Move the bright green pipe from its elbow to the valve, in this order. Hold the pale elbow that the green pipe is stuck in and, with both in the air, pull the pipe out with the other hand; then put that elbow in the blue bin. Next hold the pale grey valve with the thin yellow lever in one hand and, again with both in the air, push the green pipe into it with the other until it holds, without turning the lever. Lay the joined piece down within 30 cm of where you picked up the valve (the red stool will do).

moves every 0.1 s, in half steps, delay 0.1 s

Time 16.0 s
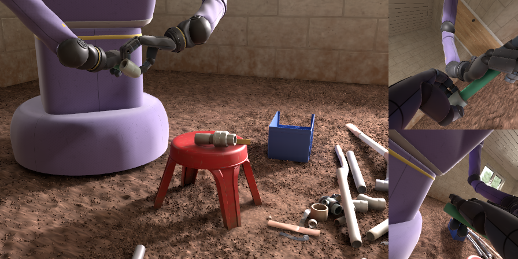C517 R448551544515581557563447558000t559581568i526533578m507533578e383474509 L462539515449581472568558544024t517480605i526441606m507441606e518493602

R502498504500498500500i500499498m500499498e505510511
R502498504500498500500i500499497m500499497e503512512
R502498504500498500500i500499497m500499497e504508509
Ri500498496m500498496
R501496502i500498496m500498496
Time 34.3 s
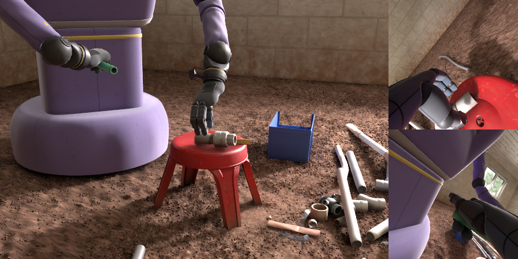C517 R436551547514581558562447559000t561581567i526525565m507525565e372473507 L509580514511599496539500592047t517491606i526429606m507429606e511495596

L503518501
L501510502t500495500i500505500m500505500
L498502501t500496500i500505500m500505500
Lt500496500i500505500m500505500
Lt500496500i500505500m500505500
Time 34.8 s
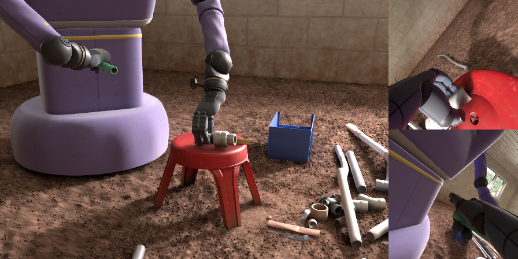C517 R436551547514581558561447559000t561581567i526525565m507525565e372473507 L509585514511599496539500592034t517485606i526436606m507436606e509494593

Lt500496500i500505500m500505500
Lt500496500i500505500m500505500
Lt500495500i500505500m500505500
Lt500500499i500499500m500505500
Lt500493499i500504499m500502499
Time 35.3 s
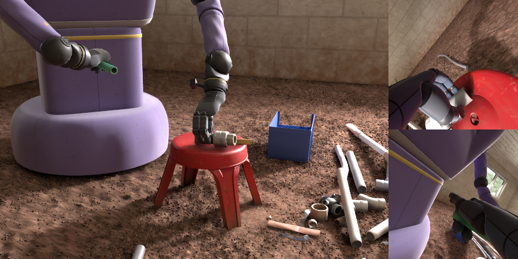C517 R436551547514581558562447559000t561581567i526525565m507525565e372473507 L509585514511599496539500592024t517482606i526442607m507442607e509494593

Lt502479494i500513495m500507497
Lt503467488i500520490m500511495
Lt504465486i500523489m500513495
Lt504465486i500523489m500514495
hold
Lt504466485
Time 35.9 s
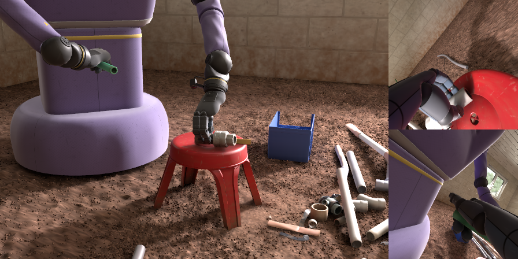C517 R436551547514581558562447559000t561581567i526525565m507525565e372473507 L509585514511599496539500592021t517479606i526443606m507443606e509494593

Lm500513495
hold
hold
Lt502482495i500513495m500507498
Lt500501500i500501500m500501500
Lt500502500i500498500m500498500
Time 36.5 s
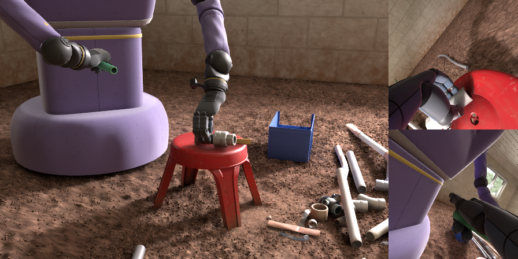C517 R436551547514581558562447559000t561581567i526525565m507525565e372473507 L509585514511599496539500592022t517481606i526443607m507443607e510494593

Lt500503500i500496500m500496500
Lt500506500i500491500m500491500
Li500492500m500493500
Lt500503500i500496500
Lt500499500
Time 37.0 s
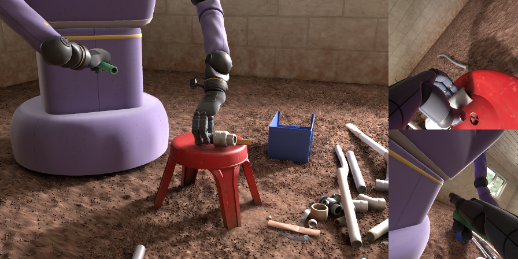C517 R436551547514581558561447559000t561581567i526525565m507525565e372473507 L509585514511599496539500592037t517486606i526434607m507434607e509494593

Lt500499500
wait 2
L500498500
Lt500495500i500505500m500505500
L499498503
Lt500495500i500505500m500505500
Lt500496500i500506500m500506500
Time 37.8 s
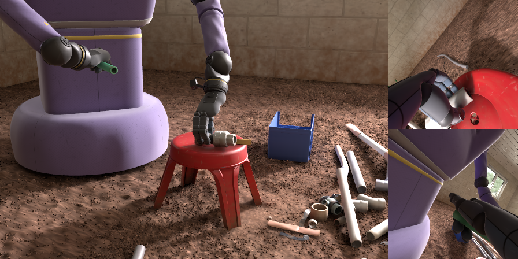C517 R436551547514581558562447559000t561581567i526525565m507525565e372473507 L509585514511599496539500592029t517483606i526438607m507438607e509494592

L498496501t500496500i500506500m500506500
Lt500501500i500501500m500506500
Lt501493498i500504498m500502499
Lt502479494i500512495m500507497
Lt503467487i500520490m500511495
Lt504465486i500523489m500513495
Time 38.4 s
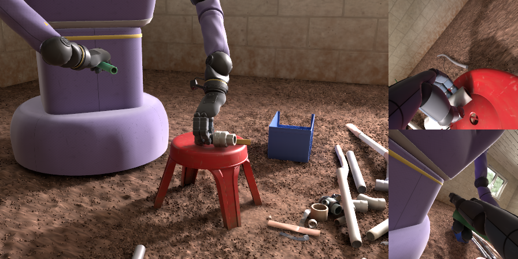C517 R436551547514581558562447559000t561581567i526525565m507525565e372473507 L509586514511599496539500592022t517480605i526443606m507443606e509494592

Li500523489
hold
hold
hold
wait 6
L497494503
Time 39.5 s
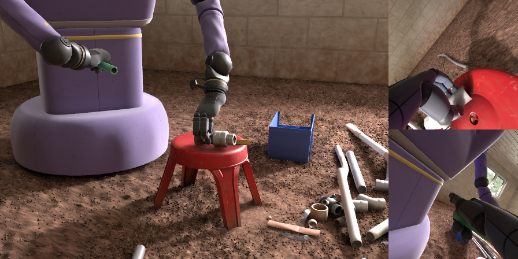C517 R436551547514581558562447559000t561581567i526525565m507525565e372473507 L509586514511599496539500592021t517479605i526443606m507443606e509494592

hold
hold
hold
L499488503498500501500
L499482503496500502500
L499472503493500503500
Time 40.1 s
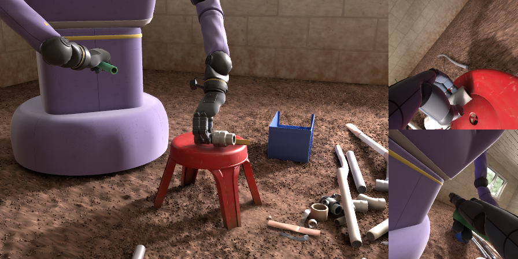C517 R436551547514581558562447559000t561581567i526525565m507525565e372473507 L509585514510599495539501592021t517479605i526443606m507443606e510494594

L501464502487502505500
L500456504479504511500
L500450504473504513500
L493450505472506516500
L486452502473508518500
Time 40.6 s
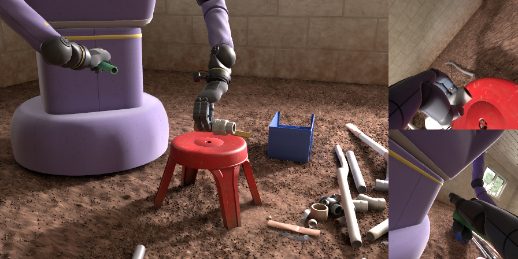C517 R436550547514581558562447559000t561581567i526525565m507525565e371473507 L509574514501597477541521589021t517479605i526443606m507443606e515495606

L471454499473512518500
L460454497475518519500
R500498504497500499500 L448456495478522520500
R502500506 L443460493481524521500
R503504507495502498500 L439462493483524522500t503466485
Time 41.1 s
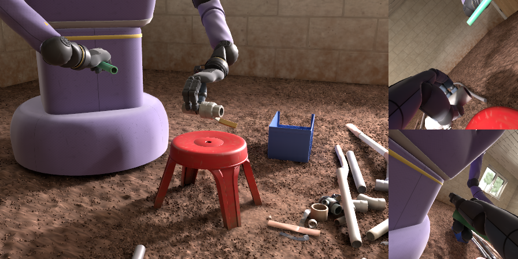C517 R436551547514581557561448559000t561581567i526525565m507525565e372473507 L498562513478588457547548574020t517479605i526443606m507443606e509498609

R505506511494504496500 L438462491483524522500
R506508515491506495500 L438462491482526520500
R508510518489506494500 L438462491482526520500
R510510520488506492500 L439460493482526520500
R509510518488506492500 L439460493482524520500
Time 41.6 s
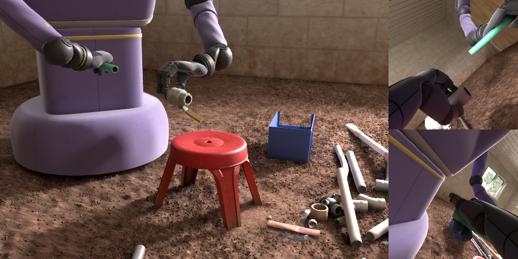C517 R438554550520584550562450560000t561581567i526525565m507525565e369475508 L481553510451573452551569552020t517479605i526443606m507443606e503498601

R509510518489506494500 L444460495484522519500
R511510517490506496500 L450460499487520516500
R515508515491506495500 L460462503491514510500e497498488
R518506512494504496500 L473466507494508507500e501502502
R520504507 L487474510497504503500e501504508
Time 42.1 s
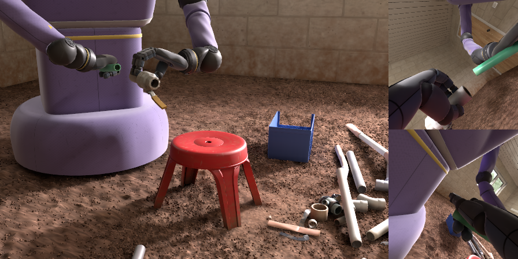C517 R442557554527587541562452561000t561581567i526525565m507525565e369478511 L467542509433558454548581534020t517479605i526443606m507443606e500498597

R521502504497500499500 L492482508
R516500502 L496490506
R512500502
R507498501
L500496500
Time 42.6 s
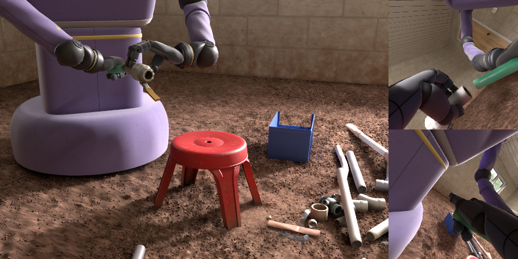C517 R447558555528587540562452562000t561581567i526525565m507525565e373479512 L465540511432557454547582533020t517479605i526443606m507443606e500499599

hold
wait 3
Lt502466485
L501498502
hold
hold
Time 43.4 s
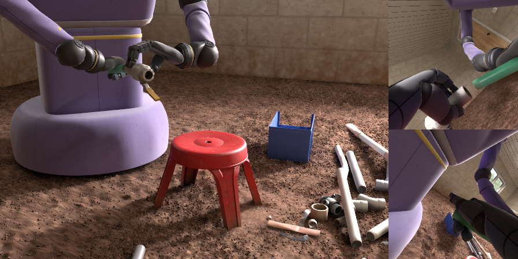C517 R447558555528587540562452562000t561581567i526525565m507525565e373479512 L465540511432557454547582533020t517479605i526443606m507443606e500499599

L500496500
hold
R500498500
R503498497500502500500
R507496495
R510494492500502500500
R511494491
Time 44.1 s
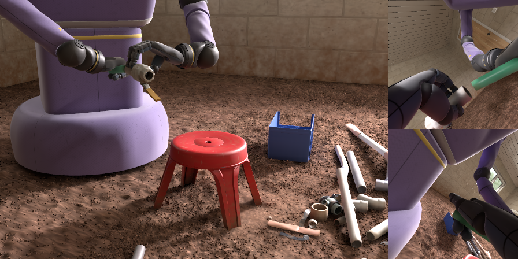C517 R448558554528587539563452561000t561581567i526525565m507525565e373479512 L465540510432557454547582533020t517479605i526443606m507443606e500499599

R508496494
R504496498
hold
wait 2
R499498498
R500498496
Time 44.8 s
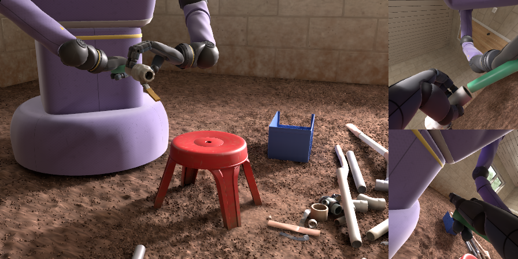C517 R449558553528587539563452561000t561581567i526525565m507525565e374479512 L465540510432557454547582533020t517479605i526443606m507443606e500499599

R502496495
R504496494502502499500
R505498496
R504502498500500500500
R504502498
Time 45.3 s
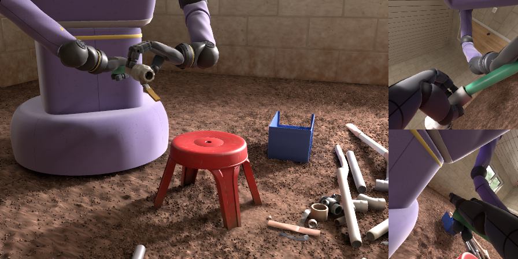C517 R450558551529587540563451560000t561581567i526525565m507525565e375480513 L466540510432557454547582533020t517479605i526443606m507443606e500499599

R504500498
R503496497
R500492496503498501500i500500498m500500498
R497488493506494504500i500500497m500500497
R494486492507492506500i500500496m500500496
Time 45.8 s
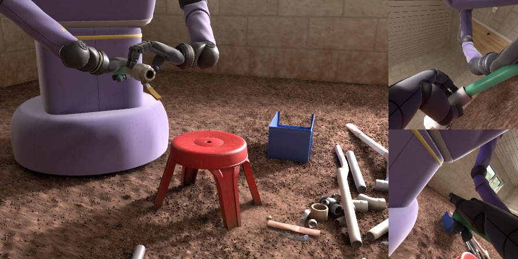C517 R451558551528587541563451560000t561581567i526525566m507525566e377479513 L466540510433557454547582533020t516479605i526443606m507443606e501498598

R491484493509492507500
R490482498509492507500i500500497m500500497
R490484498509494505500i500500493m500500493
R492486497509494505500i500500498m500500498
R495490498
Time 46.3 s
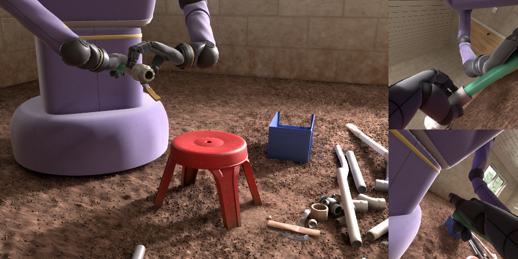C517 R448555550520585549562450561000t561581567i526525566m507525566e379476511 L465540510432557454547582533020t516479605i526443606m507443606e500499599

R498492501503498501500i500500497m500500497
hold
Ri500500498m500500498
R498498501i500500492m500500492
hold
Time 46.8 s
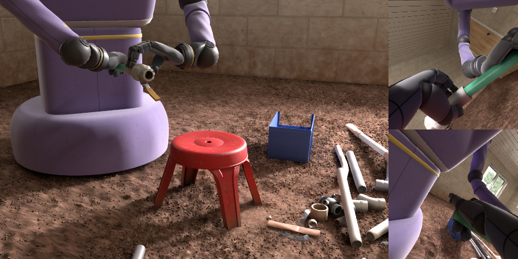C517 R448554549519584551561449561000t561581567i526526567m507526567e379476510 L465540510432557454547582533020t516479605i526443606m507443606e500499599

hold
R498494501501498502500i500500497m500500497
R497490499503496503500i500500496m500500496
R496488495505496502500i500500497m500500497
R497486493505496502500i500500494m500500494
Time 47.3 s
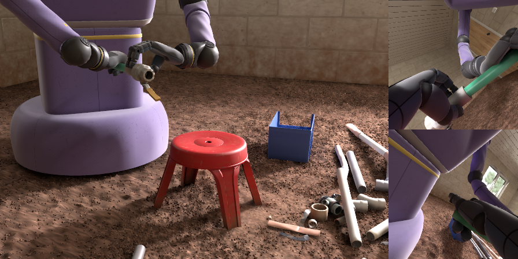C517 R448553549516583554561449561000t561581567i526526567m507526567e380476510 L465540510432557454547582533020t516479605i526443606m507443606e500499599

R502488488503496503500i500500493m500500492
R506492489
R508496488
R509496485500500500500i500500497m500500497
R511494485i500500496m500500496
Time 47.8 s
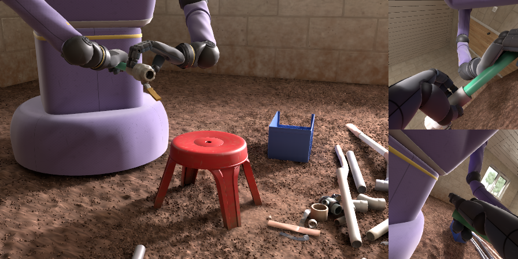C517 R449552547514582556560448561000t561580567i526526566m507526566e383475510 L466539510433557453547582533020t515479605i526443606m507443606e501498598

R512494482
Ri500500494m500500494
R507494486
Ri500500493m500500493
Ri500500488m500500488
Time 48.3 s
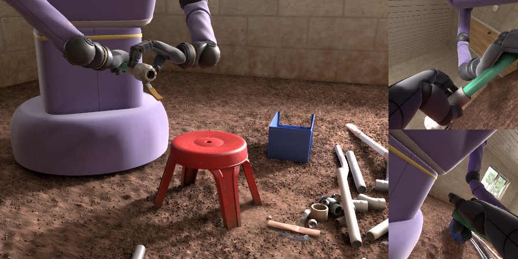C517 R450552546514582555560449561000t562580567i526526566m507526566e384475511 L467539509433557453547582533020t514479605i526443606m507443606e501498598

Lt506466486m500513495
hold
hold
R501492491
R498492496
R494494502
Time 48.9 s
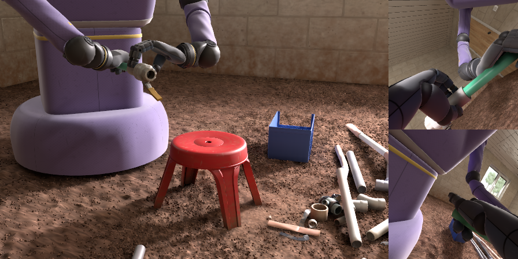C517 R450552546514582555560449561000t562580566i526525565m507525565e383475510 L467539509433557453547582533021t515479605i526443606m507443606e501498598

R490494508
R491494510
R491496510
Ri500500491m500500491
Ri500500492m500500492
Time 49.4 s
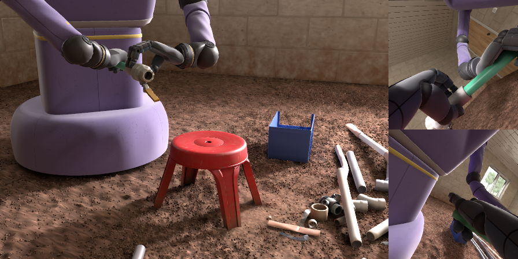C517 R448551548514582556560448561000t561581566i526525564m507525564e381475510 L465540511432557454547582533020t517479605i526443606m507443606e500499599

Ri500500495m500500495
Ri500500494m500500494
hold
Ri500500489m500500489
Rt498501501i500500490m500500490
R501498502i500502501m500502501
R502498499i500513519m500512518
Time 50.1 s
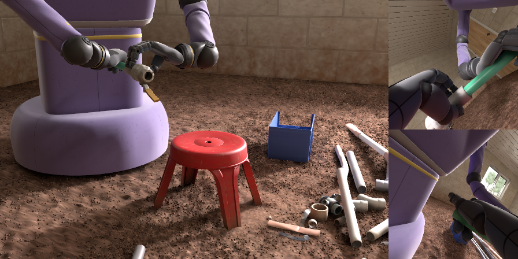C517 R448551548513582556560448561000t563580566i526526566m507526566e382475510 L465540511432557454547582533020t517479605i526443606m507443606e500499599

Ri500523526m500522526
Rt496501501i500525523m500523521
Rt495501501i500518513m500516513
Rt497501500i500509505m500508505
Rt500499500i500503502
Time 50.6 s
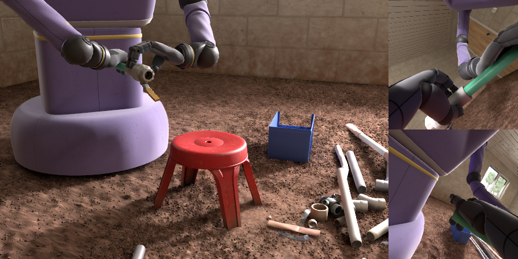C517 R448551548514582556560449561000t557582568i526552594m507552594e382475510 L466540510432557454547582532020t516479605i526443606m507443606e501499598

hold
R498496501t502498500i500516506m500516506
R498494501t501499500i500523507m500523507
R498490501t501500500i500522505m500522505
R498480501i500513502m500513502
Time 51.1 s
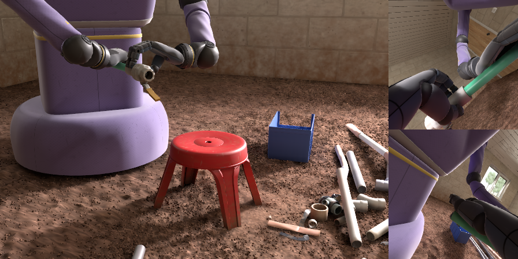C517 R448550548514582556560449561000t558581568i526573601m507573601e381474509 L466540510432557454547582533020t517479605i526443606m507443606e500499599

R496470500
R494460496
R489452494e484466472 L503498501
R473450487 L510504504504498494500
R456452482 L520510507506496489500
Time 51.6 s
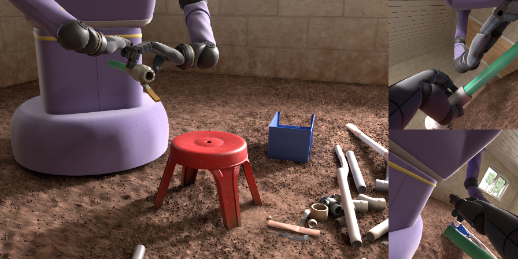C517 R445540546514582555560449561000t559581568i526579602m507579602e376466502 L467541510434559454548581534020t517479605i526443606m507443606e501498599

R434460476 L531520511510494483500
R420466468 L540528514517492478500
R415472466 L550534516520492475500
R418476469 L554536516519492473500
R434482476 L556538516520490470500
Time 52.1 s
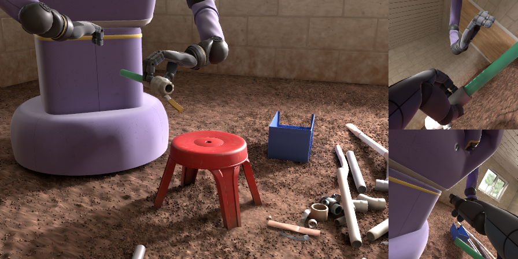C517 R424531537514582555560449561000t559581568i526579602m507579602e356456496 L479550514451578461561563549020t517479605i526443606m507443606e508497605

R452486483 L554538515520490470500
R475492491 L554538515520490470500e536486503
R490496498 L556538516520490470500e536486498
R497496499 L556538516520490470500
R498496501 L554538515520490470500
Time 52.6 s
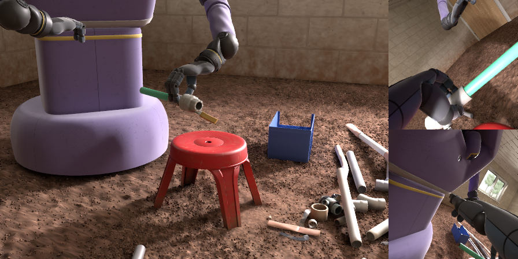C517 R417530535514582556560448561000t559581568i526579602m507579602e350454496 L495563519479594475569533565020t517479605i526443606m507443606e518494607

L553538513520490470500
L551540514519492473500
L544540512516492476500
L535540511513494479500
L522538506509496485500
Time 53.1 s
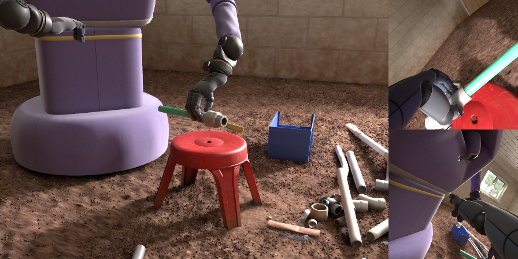C517 R417530535514582556560448561000t559581568i526579602m507579602e350454496 L508575522503600491567504574020t517479605i526443606m507443606e520492603

L510536504
L503528503501500497500
L501520502
L498512501
L498504501
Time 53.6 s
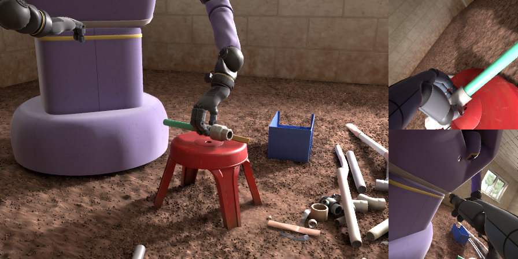C517 R417530535514582556560448561000t559581568i526579602m507579602e350454496 L510583523507600493567501574020t517479605i526443606m507443606e515493597

hold
hold
hold
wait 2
L498500501
L499504503
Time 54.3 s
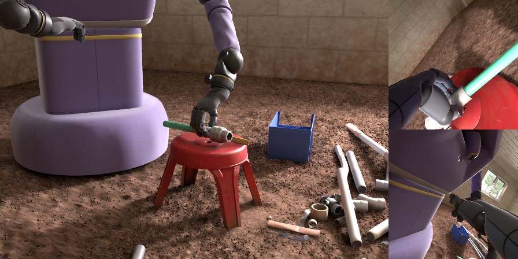C517 R417530535514582556560448561000t559581568i526579602m507579602e350454496 L510584523507600493567500574020t517479605i526443606m507443606e515493596

L498504501
L500504500
L501504502
L499494503
L500492504
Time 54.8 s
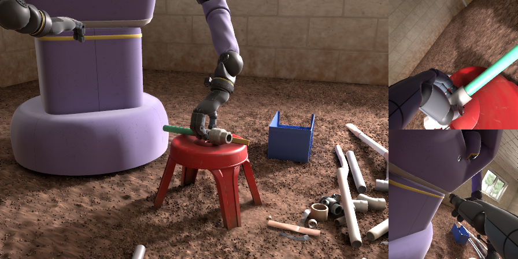C517 R417530535514582556560448561000t559581568i526579602m507579602e350454496 L510585522507600493567500574020t517479605i526443606m507443606e514493595

hold
hold
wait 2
Lt502482495i500512496m500507498
Lt501500500i500501500m500501500
L500496500t500502500i500498500m500498500
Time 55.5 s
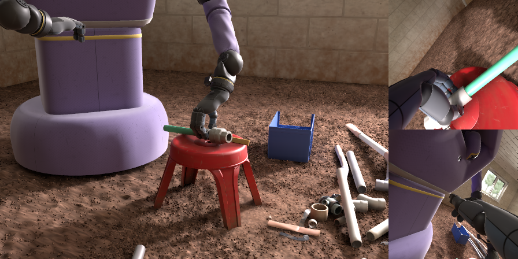C517 R417530535514582556560448561000t559581568i526579602m507579602e350454496 L510585523507600493567501574022t517480606i526442607m507442607e514493595

Lt500503500i500496500m500496500
Lt500509499i500490499m500490499
Lt500514499i500486499m500485499
Lt500509500i500491500m500490500
Lt500504500m500496500
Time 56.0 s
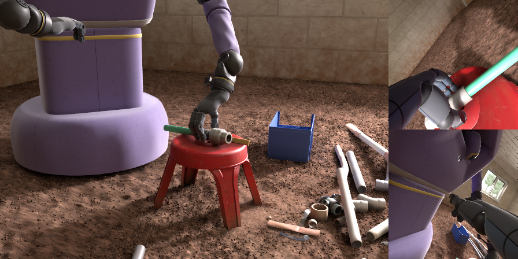C517 R417530535514582556560448561000t559581568i526579602m507579602e350454496 L510585523507600493567501574048t517492605i526428606m507428606e514493595

hold
Lt500499500
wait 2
L499488503
L499478503
L500464504
L500452506
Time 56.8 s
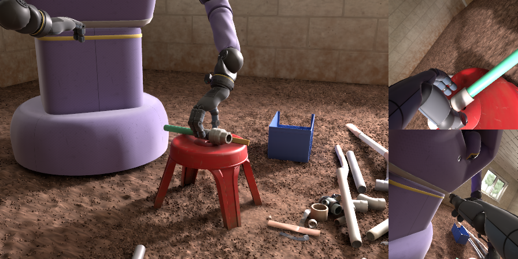C517 R417530535514582556560448561000t559581568i526579602m507579602e350454496 L510581523507600493567500574048t517492605i526428607m507428607e517493599

L512442512
L528434516
L549434523
L563438526
L563446526
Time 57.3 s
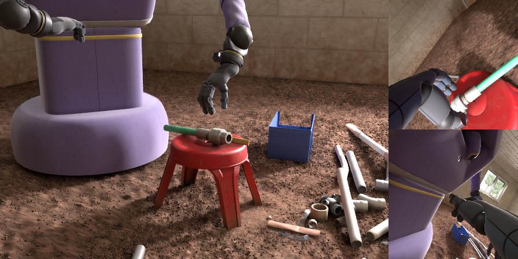C517 R417530535514582556560448561000t559581568i526579602m507579602e350454496 L520565528507600493567500574048t517492605i526428607m507428607e530487611

L557454522
L542466517
L526478511
L511490506
hold
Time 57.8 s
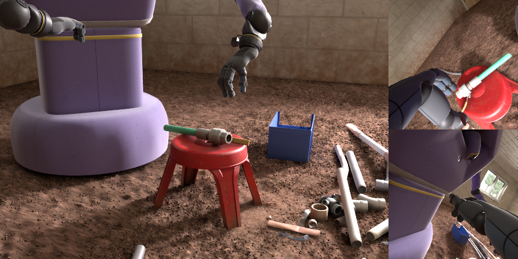C517 R417530535514582556560448561000t559581568i526579602m507579602e350454496 L530557532507600493567501574048t517492605i526428607m507428607e536482616

hold
hold
hold
hold
hold
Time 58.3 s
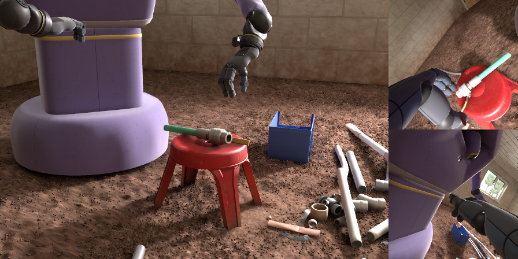C517 R417530535514582556560448561000t559581568i526579602m507579602e350454496 L530558532507600493567500574048t517492605i526428607m507428607e536482616

hold
hold
hold
hold
hold
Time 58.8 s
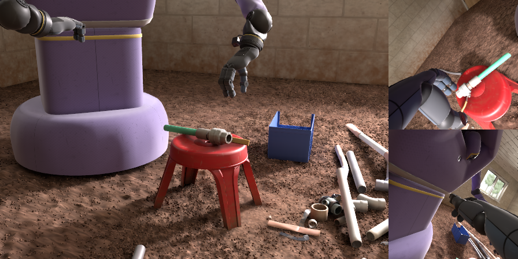C517 R417530535514582556560448561000t559581568i526579602m507579602e350454496 L530558532507600493567500574048t517492605i526428607m507428607e536482616

done
